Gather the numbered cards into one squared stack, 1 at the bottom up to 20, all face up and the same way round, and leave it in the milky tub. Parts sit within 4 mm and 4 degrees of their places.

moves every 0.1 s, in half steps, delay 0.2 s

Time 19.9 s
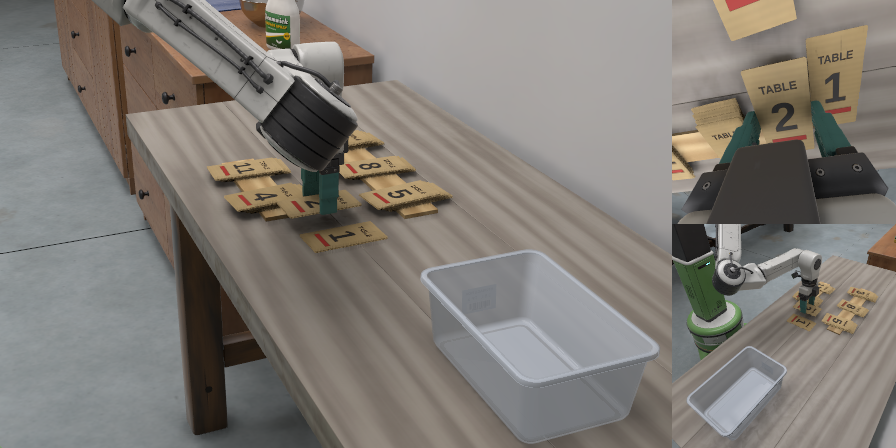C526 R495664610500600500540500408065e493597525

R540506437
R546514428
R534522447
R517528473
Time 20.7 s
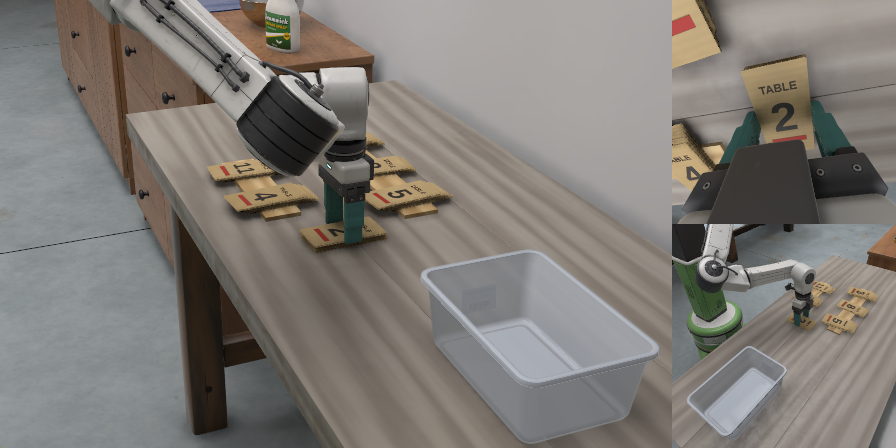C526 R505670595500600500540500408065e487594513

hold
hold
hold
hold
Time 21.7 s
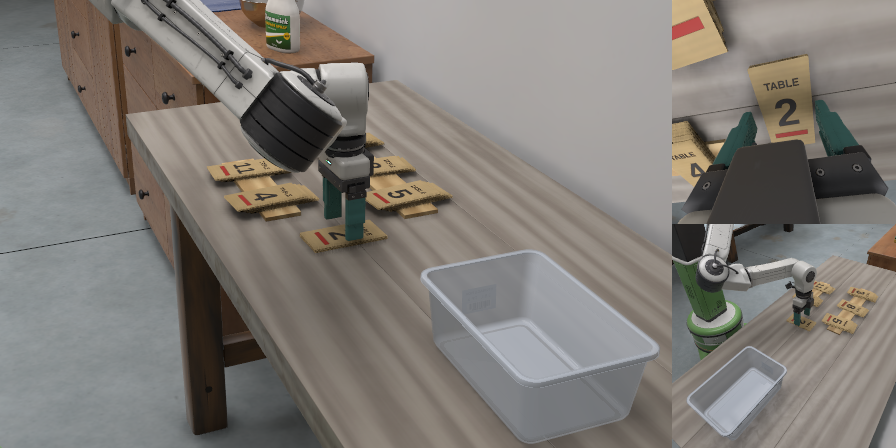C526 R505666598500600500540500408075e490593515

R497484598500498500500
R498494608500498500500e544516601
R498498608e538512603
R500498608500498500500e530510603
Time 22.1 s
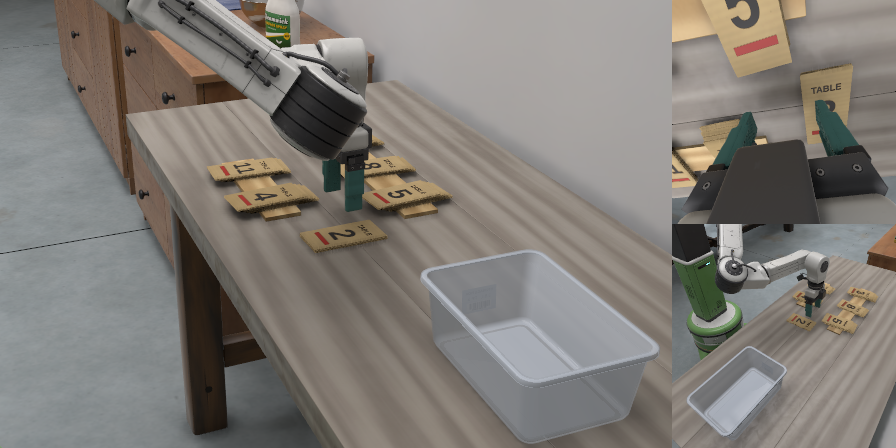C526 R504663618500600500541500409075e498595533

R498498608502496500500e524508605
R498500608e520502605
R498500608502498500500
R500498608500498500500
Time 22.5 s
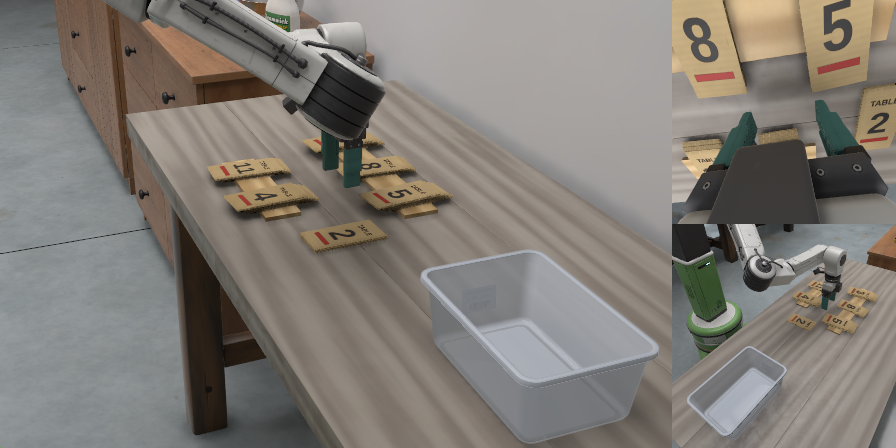C526 R504662638500600500543500410075e503597550

R500498608
R498500608502496500500e498488606
R498500608e492482606
R500498606502498498500e486480607
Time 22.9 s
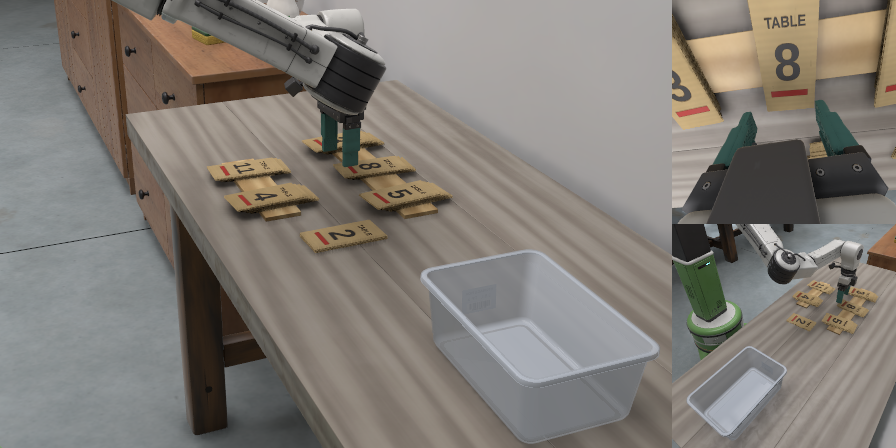C526 R503662661499600499544500410075e504596573

R500498604500498498500e478480605
R499498590e475480591
R501498572502498500500
R500498546
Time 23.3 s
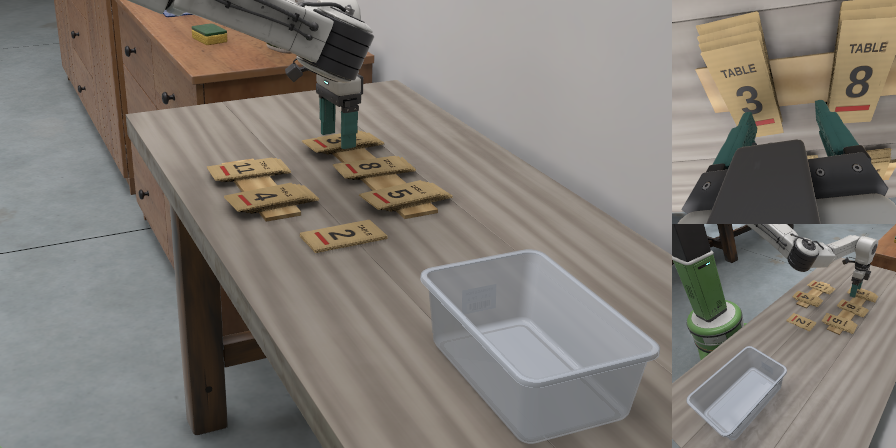C526 R502663683500600499546499411075e501592596

R499500526
R500498512
hold
hold
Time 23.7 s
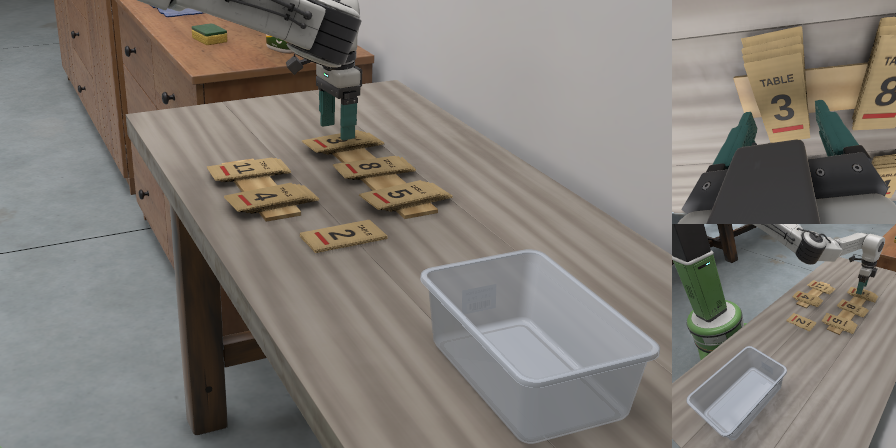C526 R502662692499600500546500411075e497590607

hold
R500512498
R500524498
R500524500
R500516500500500498497
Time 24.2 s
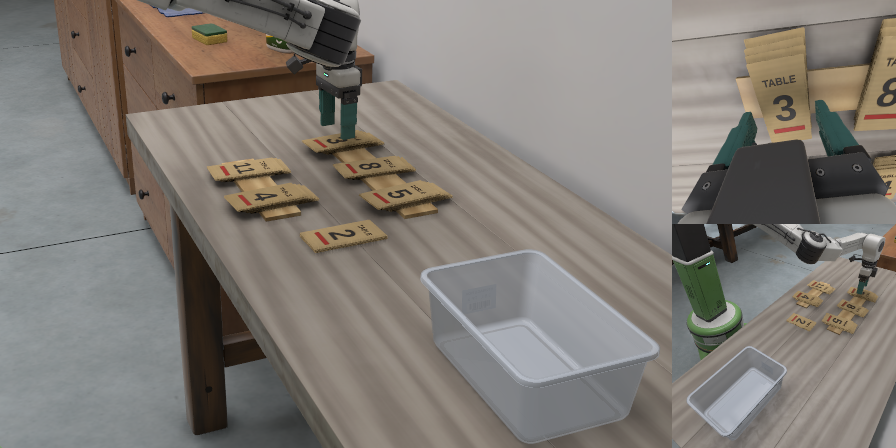C526 R502664693500600500546500411075e496591608

R500508500
R500504500
hold
R500500500500500500497
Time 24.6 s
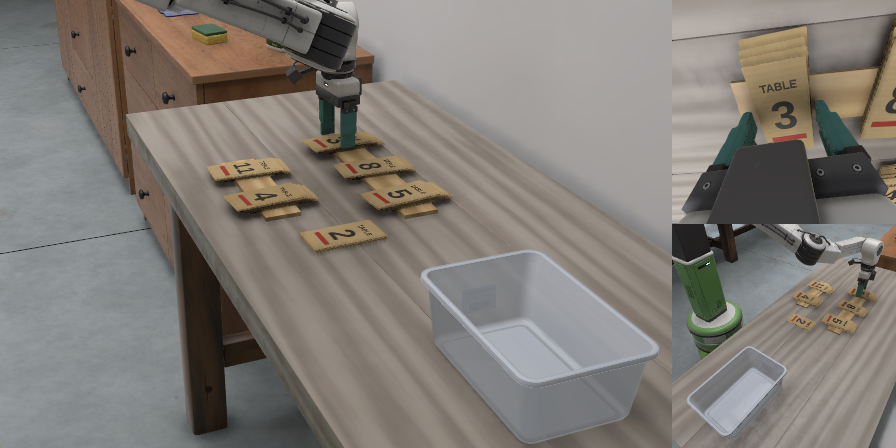C526 R502667693500600500546500411075e495592608

hold
R500500500500500500497
hold
R500498498500500500497
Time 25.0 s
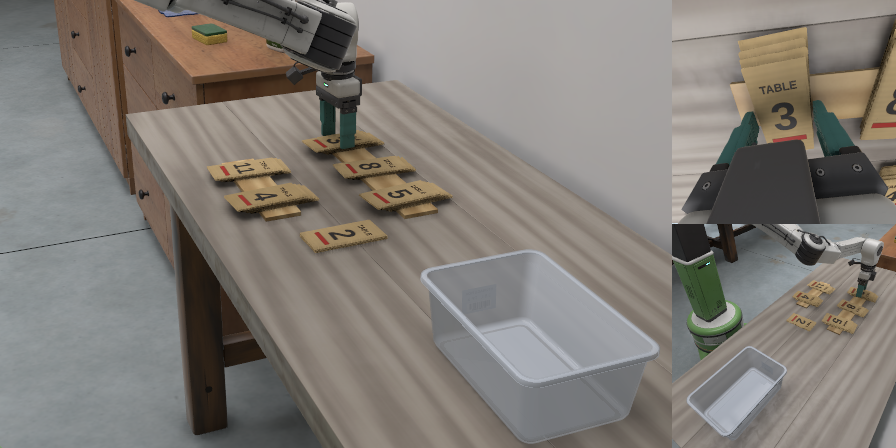C526 R502667693500600500546500411067e495592609

hold
hold
hold
R500492496
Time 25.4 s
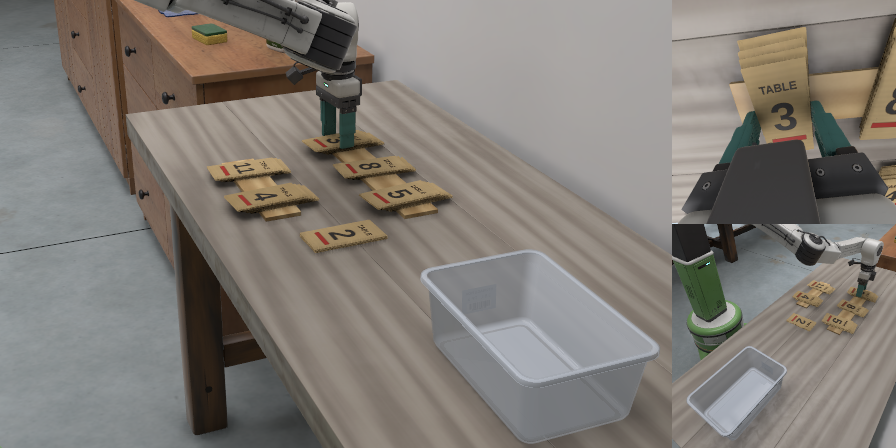C526 R502667692500600500546500411066e495592608

R500486486
R497482466
R494486444e528504441
R495490422e529510419
R495494406500502502500e525518405
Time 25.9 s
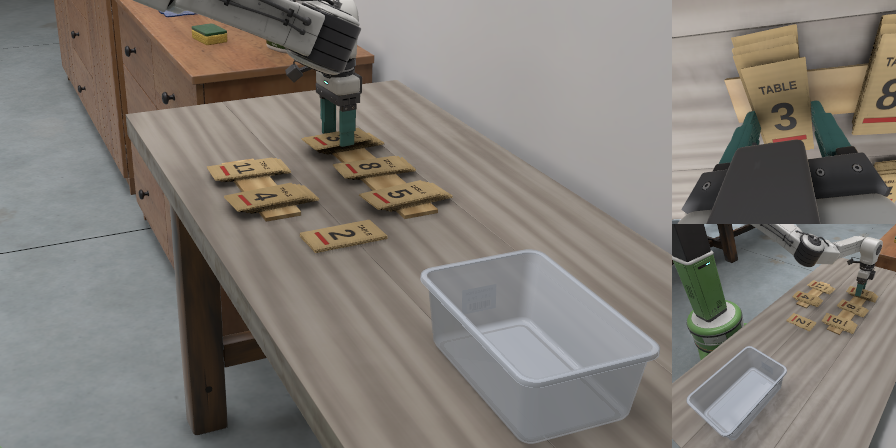C526 R502665687501600500546500411066e499593601

R491498400500504502500e518520399
R491502400e513518402
R492500398498504500500e507516402
R492500398e501514402
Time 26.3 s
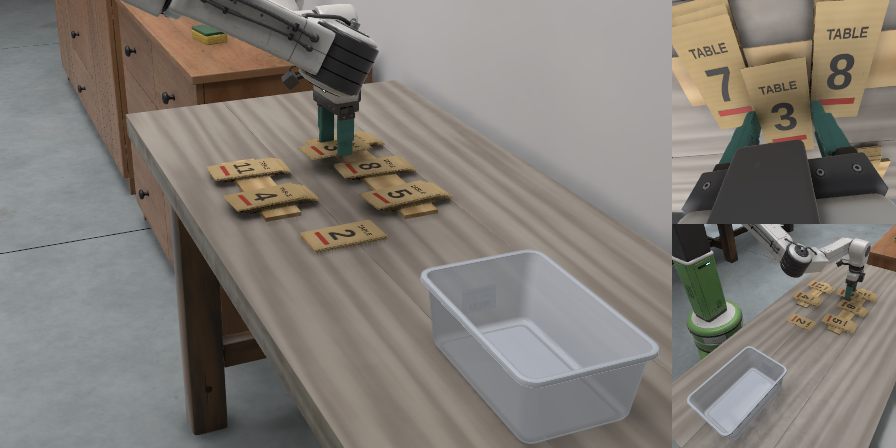C526 R501664671500600501545501411066e503595585

R490500398e497510402
R491500400500502500500e493506402
R493500400500504500500e487502402
R492500398498504502500e483498403
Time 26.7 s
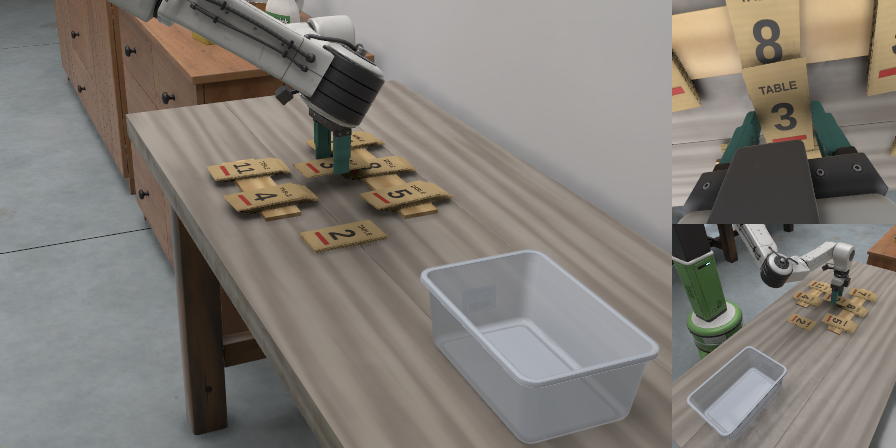C526 R499664649500600500544500410066e503598563

R492500398498504502500e479494403
R493500402
R493500416498502500500
R496500434
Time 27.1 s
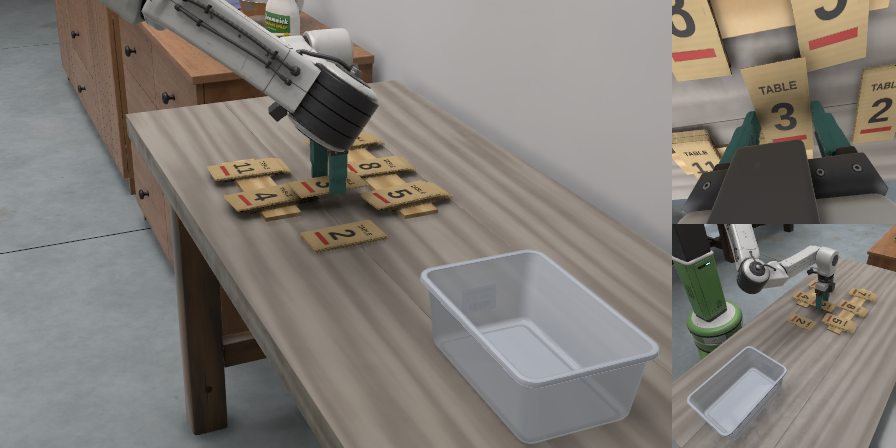C526 R498664625500600501541501409066e498598537

R496500456
R497500474500500500500
hold
R500500498
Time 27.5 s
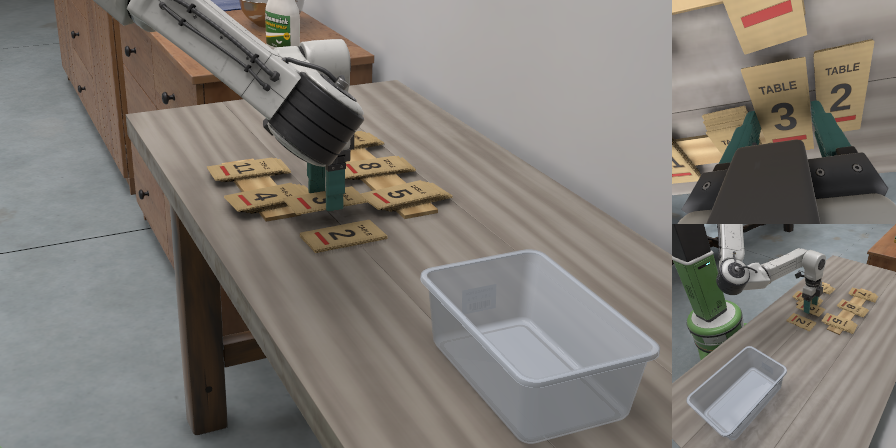C526 R497664613500600500540500408066e495597528

hold
hold
R509498480
R520500455
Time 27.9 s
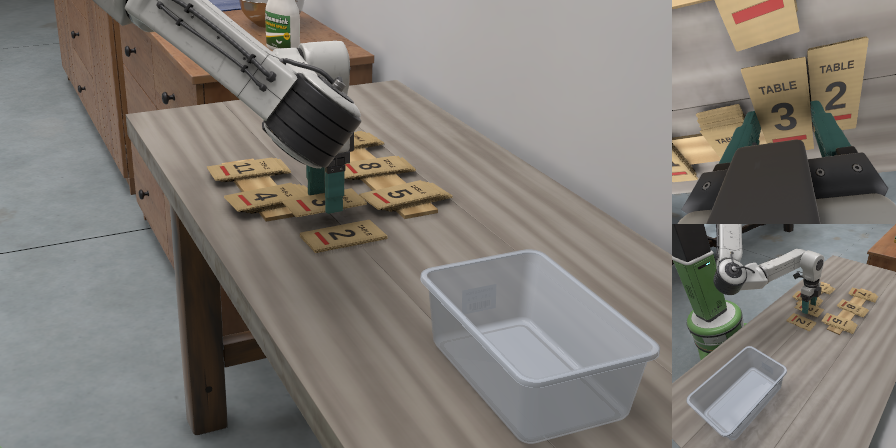C526 R497664612500600500540500408066e494597526

R530504433e480474443
R535512425e476470439
R526520441
R513524470
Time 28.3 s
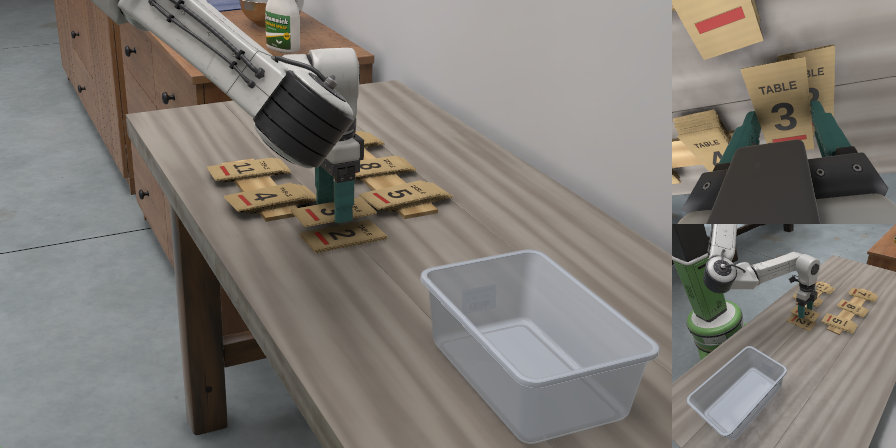C526 R503665599500600500540500408066e490592516

R504520490
R502514496500502500510
R500508500
R500504502500500500500
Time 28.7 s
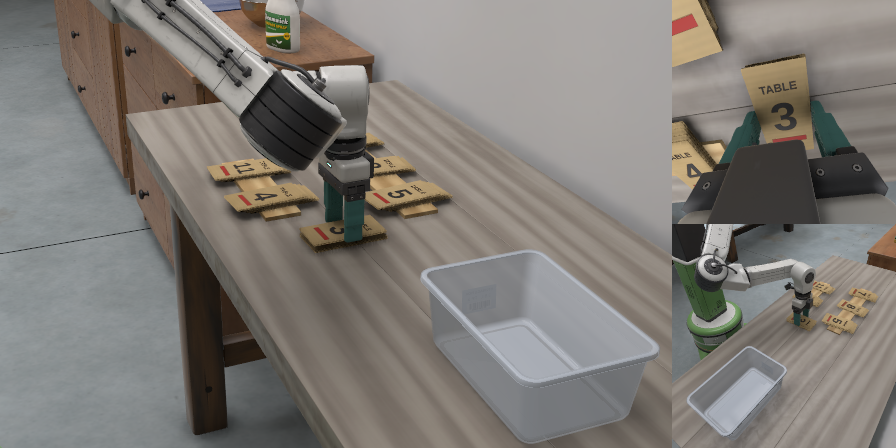C526 R505669595500600500540500408066e488593513

hold
hold
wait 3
R498488502
R492478504
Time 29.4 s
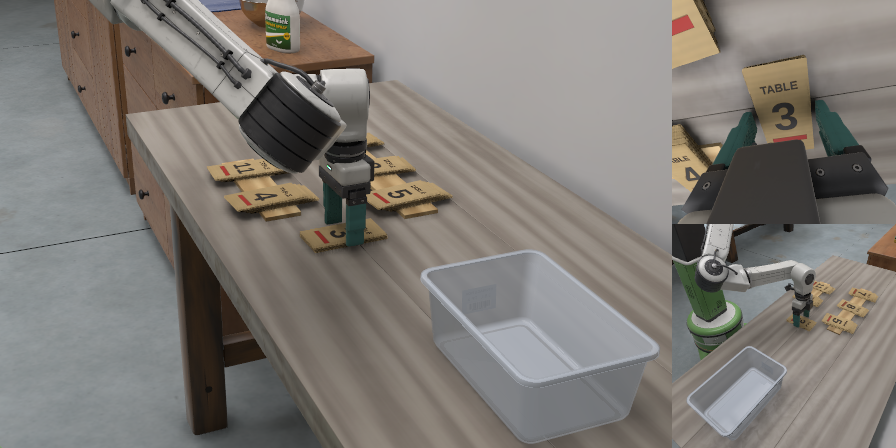C526 R505670595500600500540500408076e488593513

R481470517
R465468531500498500500
R448476548500496500500
R436486558500496500500
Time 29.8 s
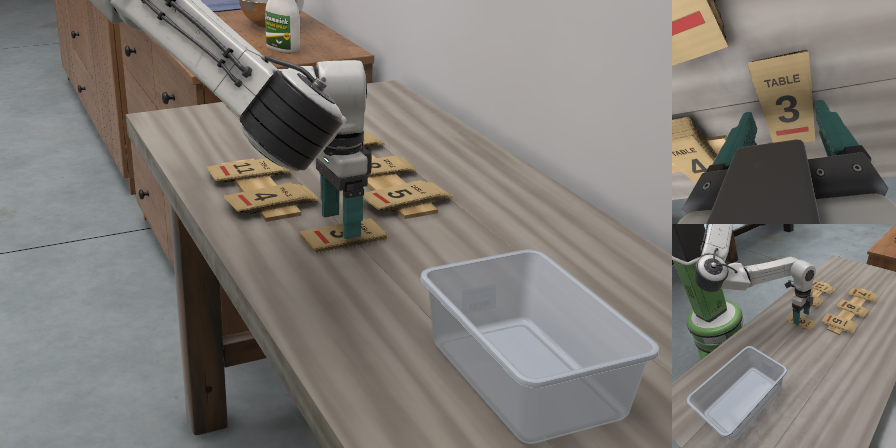C526 R503666597500600500540500408076e489592513

R428494565500496500500e520528559
R428496565500496500500
R428500563
R430500562500496500500
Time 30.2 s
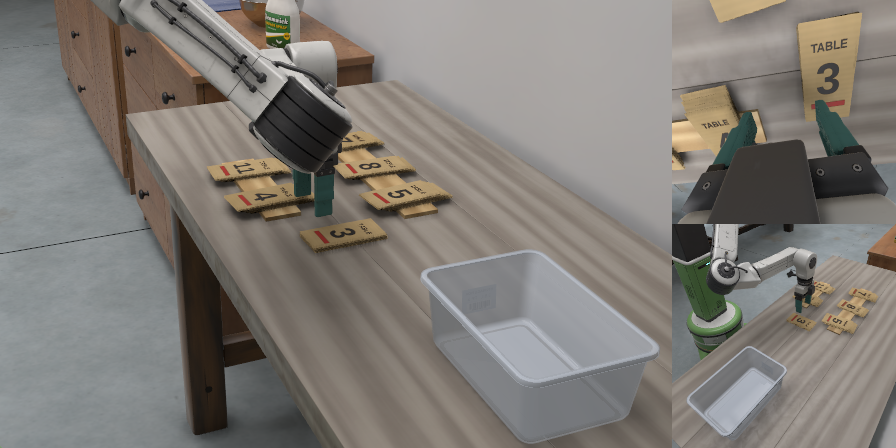C526 R488662610500600500543500410076e493598526

R440500554
R453500542500498500500
R469500527
R483498517
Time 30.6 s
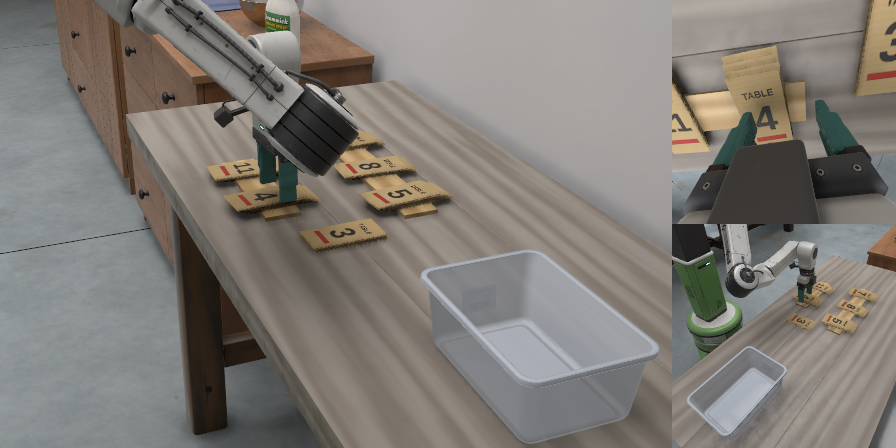C526 R475662622500600500545500410076e494606540

R492498506
hold
hold
R500500500
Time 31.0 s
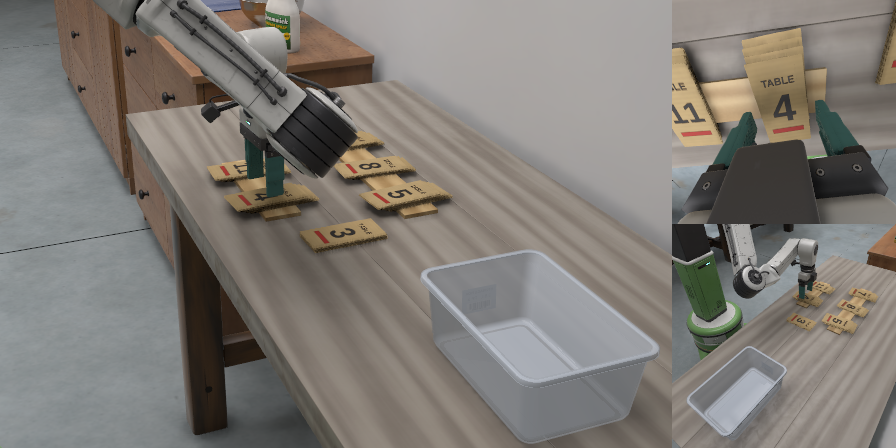C526 R471662625500600500545500411076e494607543

R500502500
R500512500e502498500
R500522500
R500522500
R500516502500500500497
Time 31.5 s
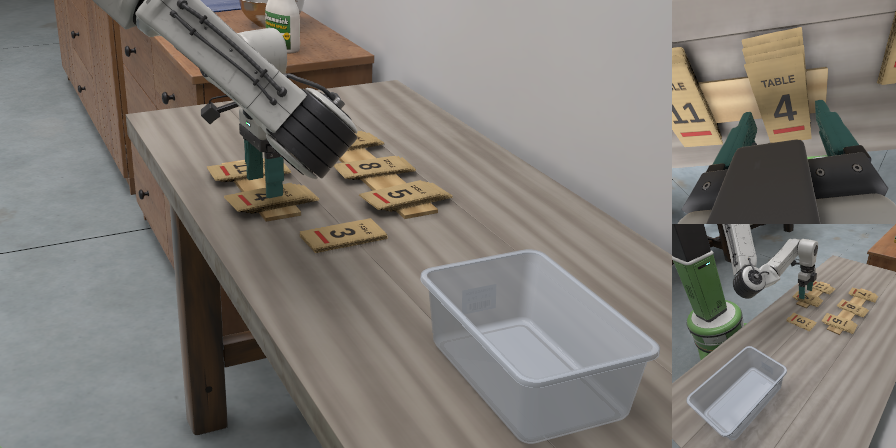C526 R471664625500600500545500411076e494607543

R500510500
hold
hold
R500500500
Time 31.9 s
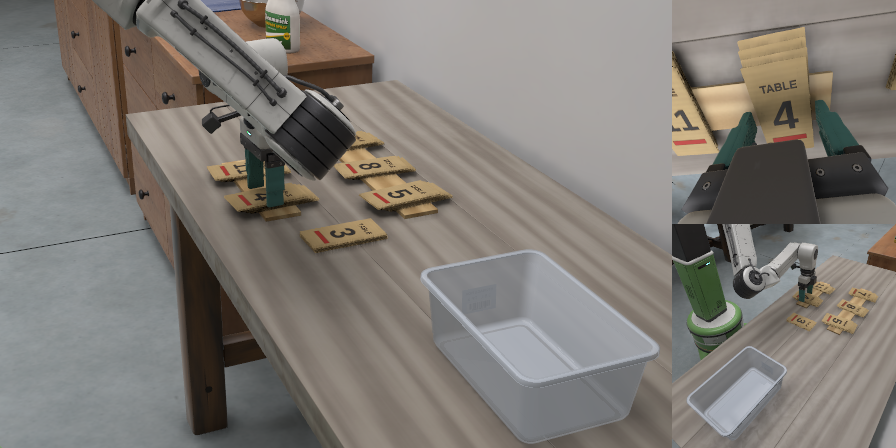C526 R471667625500600500545500411076e493608543

R500500500500500500497
hold
R500500500500500500497
hold
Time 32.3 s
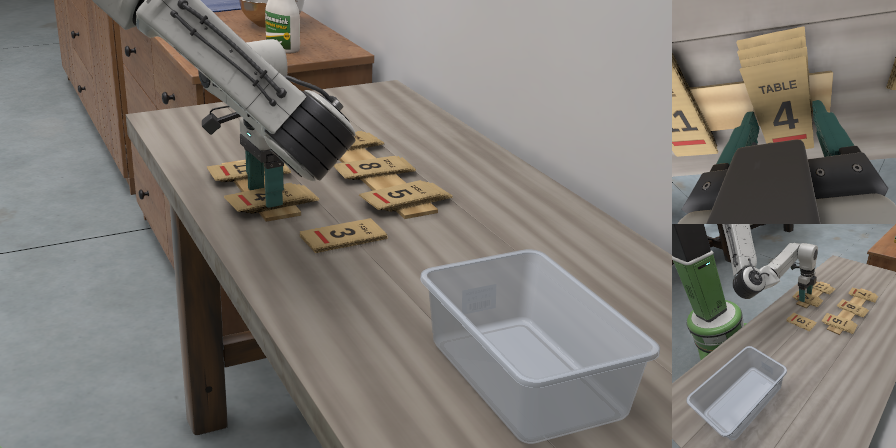C526 R471667625500600500545500411070e493608543

R500500500500500500497
hold
hold
R504490498
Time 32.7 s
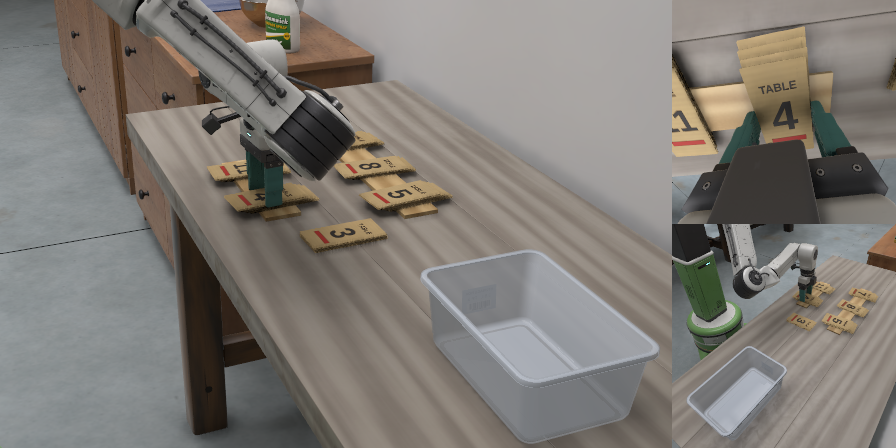C526 R471668625500600500545500411065e493608543

R510484494
R527482481
R547484468500504500500
R569490458500506500500
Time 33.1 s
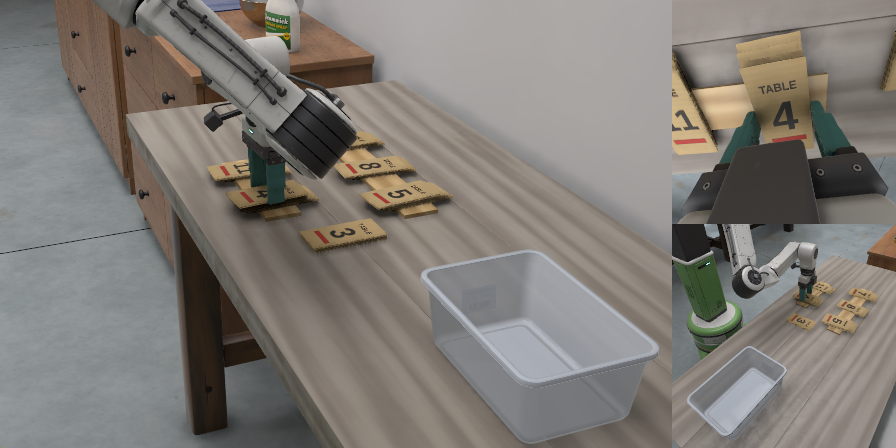C526 R474665623500600500545500411065e494606540

R578496451500506500500
R572498453500506500500e500466448
R557498464e501472462
R539498477500502500500e499482476
